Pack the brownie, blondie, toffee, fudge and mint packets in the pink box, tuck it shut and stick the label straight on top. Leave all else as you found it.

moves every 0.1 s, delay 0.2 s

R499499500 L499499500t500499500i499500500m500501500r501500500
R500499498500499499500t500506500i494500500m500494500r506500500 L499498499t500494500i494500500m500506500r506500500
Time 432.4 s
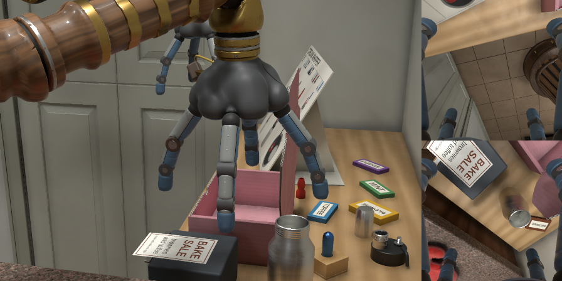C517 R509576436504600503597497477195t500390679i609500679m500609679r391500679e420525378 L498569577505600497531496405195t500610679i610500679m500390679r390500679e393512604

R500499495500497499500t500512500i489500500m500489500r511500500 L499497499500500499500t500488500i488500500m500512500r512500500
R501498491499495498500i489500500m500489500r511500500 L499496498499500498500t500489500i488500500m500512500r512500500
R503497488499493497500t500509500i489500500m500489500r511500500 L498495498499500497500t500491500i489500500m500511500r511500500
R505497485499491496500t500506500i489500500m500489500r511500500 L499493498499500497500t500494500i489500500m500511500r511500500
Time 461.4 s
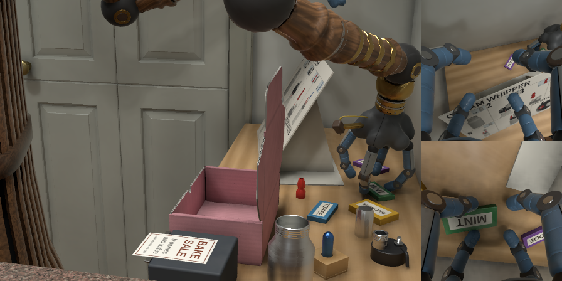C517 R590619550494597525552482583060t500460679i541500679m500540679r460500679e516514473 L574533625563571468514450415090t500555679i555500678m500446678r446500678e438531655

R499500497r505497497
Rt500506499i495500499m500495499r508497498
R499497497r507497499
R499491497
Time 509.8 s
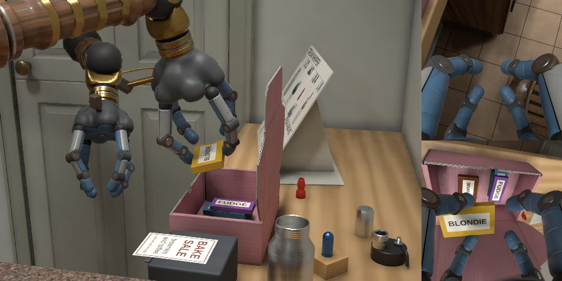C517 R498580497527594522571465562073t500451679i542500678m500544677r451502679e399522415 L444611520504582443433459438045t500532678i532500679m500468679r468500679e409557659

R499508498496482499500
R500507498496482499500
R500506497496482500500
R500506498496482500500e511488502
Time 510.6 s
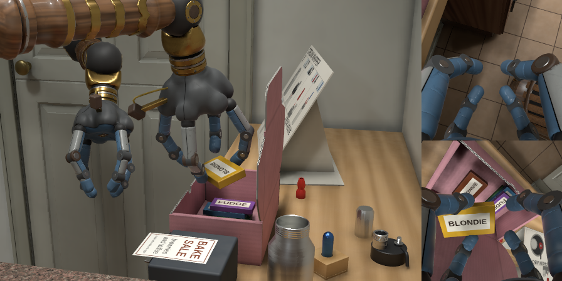C517 R498588494516596523523474594073t500451679i542500678m500544677r451502679e404515414 L444611520504582443433459438045t500532678i532500679m500468679r468500679e409557659

R502504497495483502500
R502503498496483503500
R503502498496483503500e519487512
R504502498495483504500
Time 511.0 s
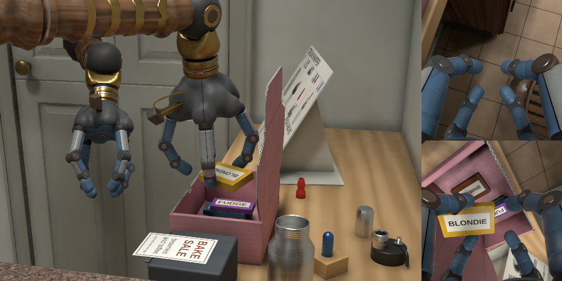C517 R499590493507598519497481598073t500451679i542500678m500544677r451502679e410511417 L444611520504582443433459438045t500532678i532500679m500468679r468500679e409557659

R504502498495483504500
R505502498495483504500
R505505497495483505500
R505511498495484505500
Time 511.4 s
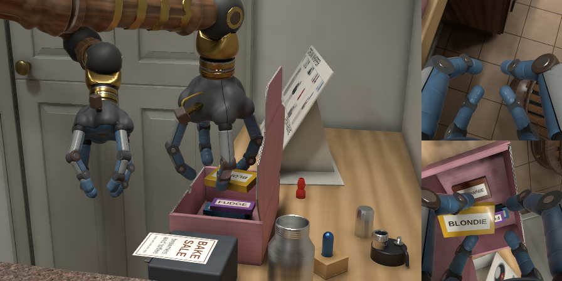C517 R501592492496599513472486595073t500451679i542500678m500544677r451502679e418506423 L444611520504582443433459438045t500532678i532500679m500468679r468500679e409557659

R504519498495486504500
R501529499497491502500e511507521
R500535500498496501500
R499532499
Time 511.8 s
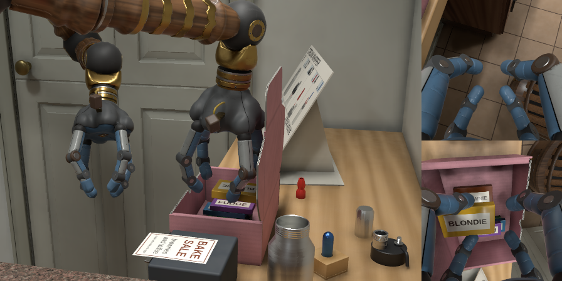C517 R503599491487599505451489587073t500451679i542500678m500544677r451502679e425504432 L444611520504582443433459438045t500532678i532500679m500468679r468500679e409557659

R498527500
R499519500
R499514500
R499507500
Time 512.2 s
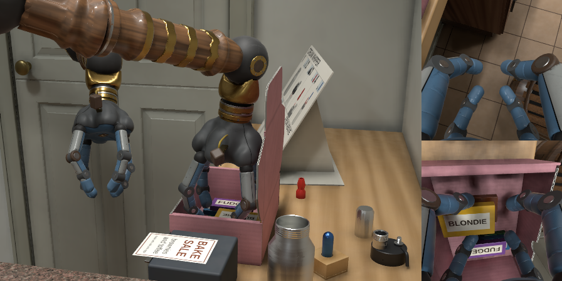C517 R503612491485599503450490586073t500451679i542500678m500544677r451502679e426510438 L444611520504582443433459438045t500532678i532500679m500468679r468500679e409557659

hold
hold
Rt500503499r504497499
Rt500501500r501499500
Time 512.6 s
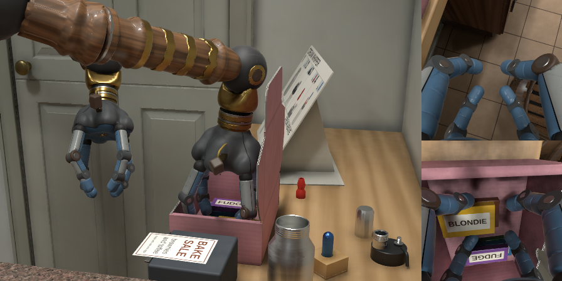C517 R503615491486599503450490586073t500451679i542500678m500544677r451502679e426512440 L444611520504582442433459438045t500532678i532500679m500468679r468500679e409557659

Rt500499500i501500500m500501500r499500500
Rt500499500i502500500m500502500r499500500
Rt500498500i503500500m500503500r498499500
Rt500497500i503500500m500503500r497499500
Rt500494500i508500500m500507500r494499500
Ri509500501m500507501r495499500
Rt500498500i508500501m500507501r498499500
Ri505500501r500499500
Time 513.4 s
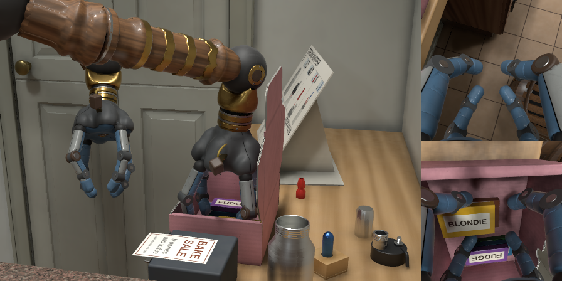C517 R503615491486599503450490586081t500447679i546500678m500548677r447502679e426512440 L444611520504582443433459438045t500532678i532500679m500468679r468500679e409557659

hold
hold
R499490499t500499500i502500500m500502500r499499500 L504496503500502498500t500495500i494500500m500506500r505500500
R499480500e502489495 L511492506500505496500t500490500i489500500m500511500r511500500
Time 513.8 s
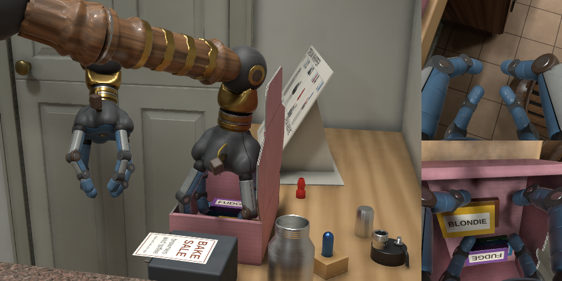C517 R503615491486599503450490586090t500445679i554500679m500554678r445501679e426512440 L444611520504582442433459438045t500532678i532500679m500468679r468500679e409557659

R499468500e503483492 L518487509499508493500t500494501i494500500m500505500r506500500
R499459500501500499500t500503500i497500500m500498500r503500500e502480488 L524484512499510491500t500497498i494500497m500506497r506500497
R499453500501500496500t500509500i491500500m500492500r509500500 L528482514499512490500t500499500i497500500m500503500r502500500
R497452500502501493500t500512500i488500500m500489500r512500500 L529481515499513489500i498500500m500502500r501500500
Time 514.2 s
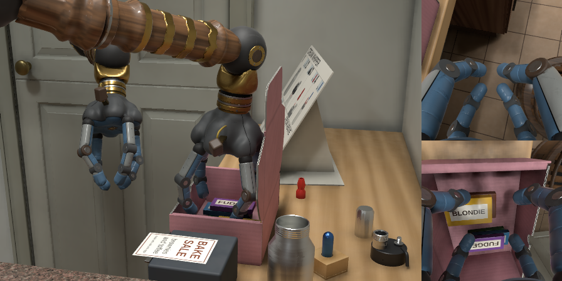C517 R503605491487599503450491586092t500444679i555500679m500556678r444500679e426508436 L451607523505581442424465445030t500525679i525500679m500475679r475500679e413554662

R496459500503501489500t500512500i488500500m500489500r512500500 L531480515499513489500t500496499i495500498m500505498r505500498
R495466500504501485500t500512500i488500500m500489500r513500500 L531481514499514489500t500496498m500505497
R495469500504502483500t500512500i488500500m500489500r513500500e476493469 L531481514499514489500t500499500i501500500m500499500r500500501e525467513
R495467500503502483500t500505500i490500500m500489500r507500500 L532481514499513489500t500499500i499500500m500501500r501500500e523467512
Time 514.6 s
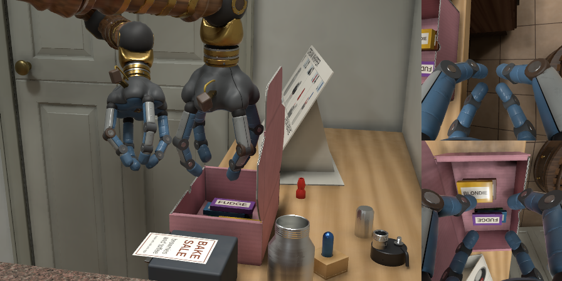C517 R503586491502600506450495586068t500457679i543500679m500545678r456500679e421500425 L464598530506579440410478462023t500522678i521500677m500479677r479500677e422542669

R496460501503502484500t500505500i495500500m500496501r506500500 L532481514498513489500t500499500i498500500m500502500r502500500e520469510
R498454501502502484500i497500500m500496500 L532481514498513489500i496500499m500504499e518471508
R503452500501502484500t500503499i497500499m500498499r504500499 L533482514499513489500
R509453499500502485500t500505498i493500497m500494497r507500497 L532483512499513489500t500502502i503500502m500497502r497500502
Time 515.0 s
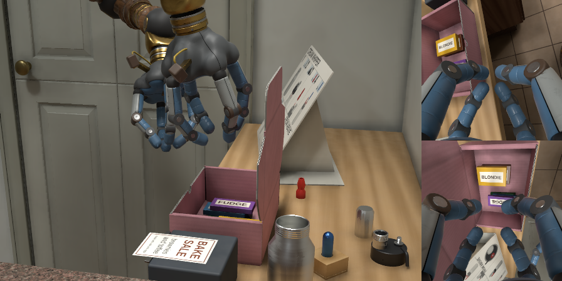C517 R502569491527596510453505588049t500466679i533500679m500535679r466500679e411496411 L479590536507577437402494482020t500521677i519500677m500481677r481500677e432528675

R519457496500503487500t500501499i499500499m500499499r502500499 L533483511499513489500t500499500i499500500m500501500r501500500
R528462494500503488500t500499501i501500501m500499501r499500501 L534484511499513489500t500501501i503500502m500497502r498500502
R533471492500502489500 L534485511499513489500t500499500i499500500m500501500r501500500e512485497
R533478492500501490500t500499501r498500501 L534485510499513489500t500498499i497500499m500503499r503500499e512488495
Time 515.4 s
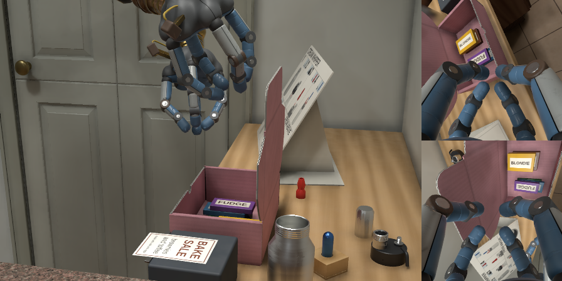C517 R509549490548587508458514590042t500470678i529500677m500532677r471500678e407491406 L494583541506575434401510502019t500521678i518500677m500482677r481500677e438517678

R526485493500501493500 L534487508499513489500t500500501i502500501m500498501r499500501e512494491
R517490495500501495500 L535488507499513489500e512497488
R508496497500501497500 L535489504499513489500t500501501e514499484
R501499499 L536490502499513488500e515501481
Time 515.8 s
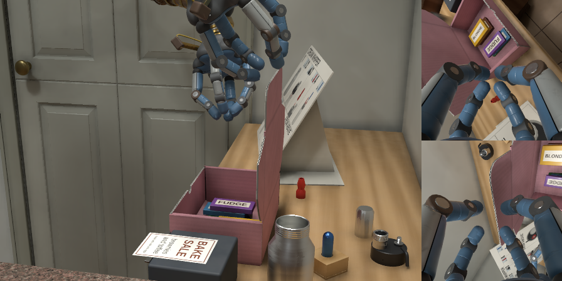C517 R523541487558581507462519590044t500468679i532500679m500532679r468500679e409488407 L510577545505573432406526522018t500520678i518500678m500482678r481500678e443512676

L536492501499514488500e517501478
R498499500 L536493500499513489500
L534494498500512490500
L531496497500510490500
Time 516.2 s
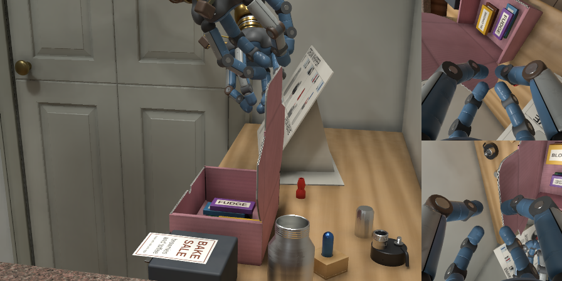C517 R525540487559580507463520591044t500468679i532500679m500532679r468500679e409488408 L526573546502571430418542540021t500521679i520500679m500480679r480500679e449511669

L523497497500508492500
L514498498500505495500
L507498499500502497500
hold
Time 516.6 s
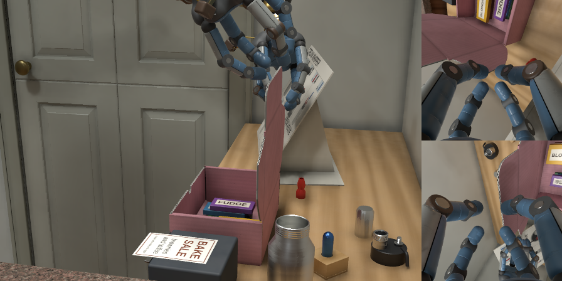C517 R525540487559580507463520591044t500468679i532500679m500532679r468500679e409489408 L539572545500571429431551551021t500521679i520500679m500480679r480500679e455511659

hold
hold
R499507500t500505500i495500500m500495500r505500500
R499516500
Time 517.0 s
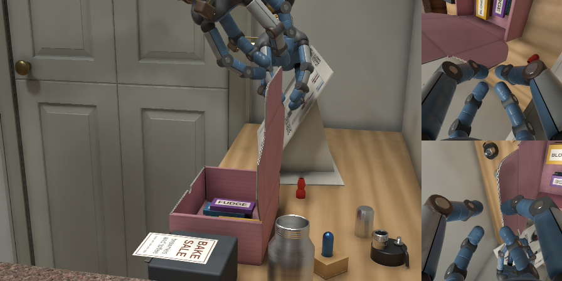C517 R524540487559580507463520591044t500468679i532500679m500532679r468500679e409489408 L540571545500571429432552552021t500521679i520500679m500480679r480500679e456511658

R498520500t500505500i494500500m500495500r505500500
R498519499t500505500i494500500m500495500r506500500e500509503
R498519500t500502499i498500499m500498499r502500499
R498517500t500505498i493500497m500493497r508500497 L498499500
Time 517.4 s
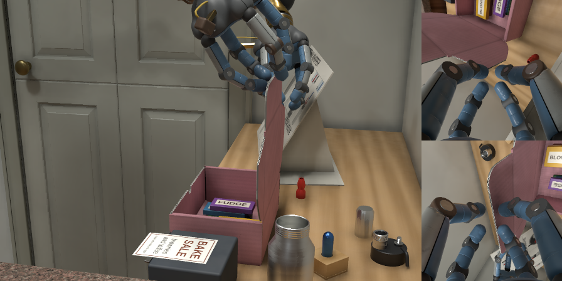C517 R524547487559580507463520591034t500473679i527500679m500527679r473500679e409492408 L540572545501571429432552552021t500521679i520500679m500480679r480500679e456511658

R498512500t500504500i495500500m500495500r505500500
R498506499499500499500i497500501m500497501
R498502499t500497501i503500501m500503501r502500501
R498501500t500497500r505500500
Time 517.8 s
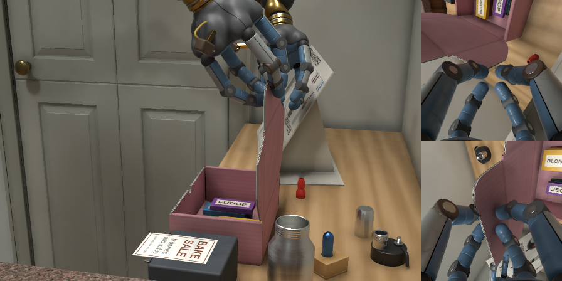C517 R524554487560580507463520591025t500478679i521501678m500522678r479500678e408496409 L540572545501571429432552552021t500521679i520500679m500480679r480500679e456511658

Rr505500500
R498500500500500499500r505500500
Rr505500500
R497500500500500499500r506500500
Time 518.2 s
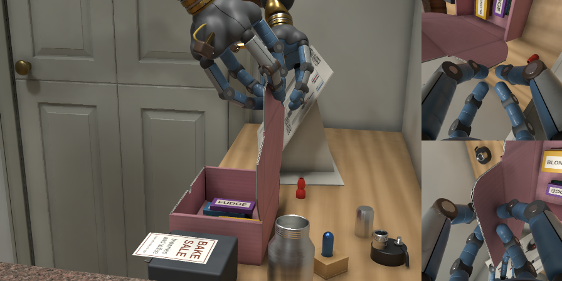C517 R524554487560580506463521590030t500475679i524501679m500525678r483500679e408496409 L540572545501571429432552552021t500521679i520500679m500480679r480500679e456511658

R496500500500500497500
R495501500500499494500r506500499
R492502501499498491500t500501500i499499500r503500499
R489503501499497488500t500506498i492499497m500493497r509500495
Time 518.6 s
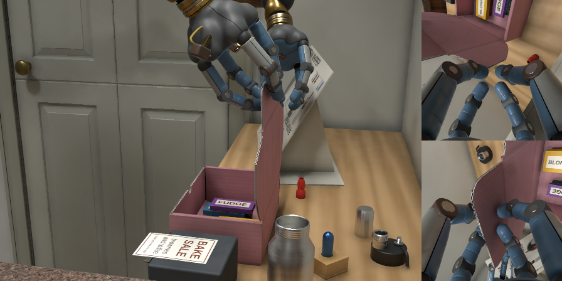C517 R523555487563578506463523590031t500475679i524501679m500525679r488500680e407498408 L540572545501571429432552552021t500521679i520500679m500480679r480500679e456511658

R486505502499497484500t500510495i486499493m500486493r516501490
R485506502498497482500t500512494i482499491m500483492r520501488
R485506502498496482500t500508495m499487493r518502488
R486507502497496481500t500504498i488497494m497491496r518503489
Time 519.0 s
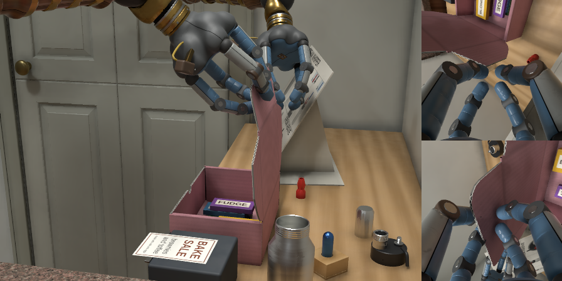C517 R519556488576564508465531588019t500481676i521502677m501519676r490498679e398507405 L540572545501571429432552552021t500521679i520500679m500480679r480500679e456511658

R488509502495496481500i491495495m496494496r516505489
R489510502494496482500m495495497
R490512502493496482500i493494496
R490514502492496482500t500504498i491497496m499494497r517504490
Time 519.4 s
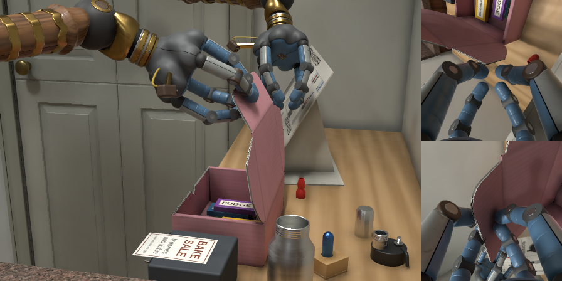C517 R514558489590543510469545584012t500484675i516504675m502515674r491497678e383523405 L540571545501571429432552552021t500521679i520500679m500480679r480500679e456511658

R491516501491497483500i492497496r517504490
R493518501490498484500m500495497
R494519501489498485500e472536525
R495520501489498485500e472535527
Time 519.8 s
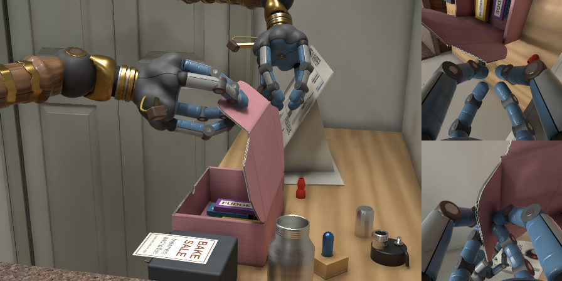C517 R510562490597521511478562576009t500484675i513502674m500513673r490496678e368539410 L540571545501571429432552552021t500521679i520500679m500480679r480500679e456511657

R497519500489499485500e475534531
R500518499489500487500e480530532
R500512499492500493500e490518522
R500507499497500498500e498507509
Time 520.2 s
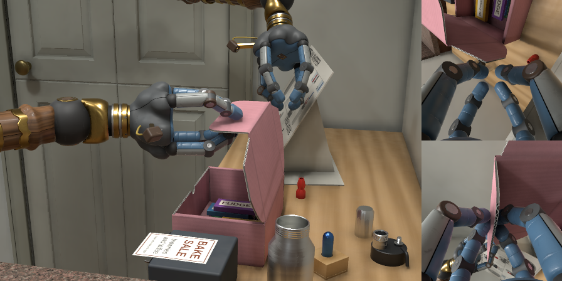C517 R509569491599501511492577564009t500484675i513501674m501512672r491496678e356554421 L540572545501571429432552552021t500521679i520500679m500480679r480500679e456512657

Re502502502
Rt500503498i495499497m499497498r515505491 Le503497498
Rt500497501i503499501m499505503r506505497
Rt500494502i507499503m499508504r502505499
